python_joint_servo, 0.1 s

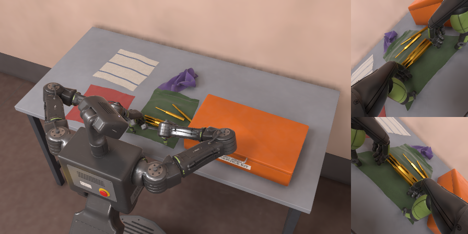R joints 92 37 -110 125 41 -68 91, 426 -73 15, -1 4 -100, 98 21 0, 36, tips 15 21 124, 21 72 125, 4 72 125, -12 73 121, -27 75 109. L joints 85 45 -102 126 42 -64 77, 430 94 15, -1 -5 -100, -95 30 0, 37, tips 14 -21 124, 21 -73 125, 4 -72 125, -12 -73 122, -28 -75 109. Torso joints 334. Base. Camera -691 -660 1562, 61 29 -74, 41 -91 -2
right.servo_j([1.606, 0.653, -1.920, 2.190, 0.719, -1.179, 1.587])
right.gripper.move(0.036)
right.move_thumb(0.015, 0.021, 0.124)
right.move_index(0.021, 0.072, 0.125)
right.move_middle(0.004, 0.072, 0.125)
right.move_ring(-0.012, 0.073, 0.121)
right.move_little(-0.027, 0.075, 0.109)
left.servo_j([1.477, 0.789, -1.775, 2.191, 0.731, -1.120, 1.343])
left.gripper.move(0.037)
left.move_thumb(0.014, -0.021, 0.124)
left.move_index(0.021, -0.073, 0.125)
left.move_middle(0.004, -0.072, 0.125)
left.move_ring(-0.012, -0.073, 0.122)
left.move_little(-0.028, -0.075, 0.109)
torso.move(0.334)
base.move(0.000, 0.000, 0.000)

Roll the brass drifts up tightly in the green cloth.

right.servo_j([1.602, 0.650, -1.921, 2.181, 0.720, -1.174, 1.584])
right.gripper.move(0.027)
right.move_thumb(0.015, 0.026, 0.124)
right.move_index(0.021, 0.067, 0.125)
right.move_middle(0.004, 0.068, 0.125)
right.move_ring(-0.012, 0.068, 0.121)
right.move_little(-0.027, 0.070, 0.109)
left.servo_j([1.471, 0.785, -1.777, 2.181, 0.724, -1.116, 1.345])
left.gripper.move(0.028)
left.move_thumb(0.015, -0.026, 0.124)
left.move_index(0.021, -0.069, 0.125)
left.move_middle(0.004, -0.068, 0.125)
left.move_ring(-0.012, -0.068, 0.122)
left.move_little(-0.028, -0.070, 0.109)
